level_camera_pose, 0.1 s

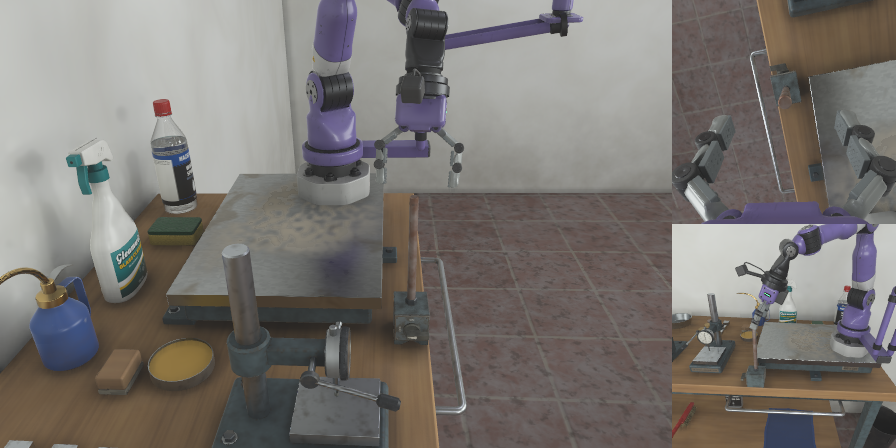R 95 301 668, -9 92 -38, -98 0 22, 82. Camera 537, -2 47 88, 100 4 0
R524575417491592462402500522082

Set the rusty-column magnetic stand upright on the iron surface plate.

R523582415491592462402500522068
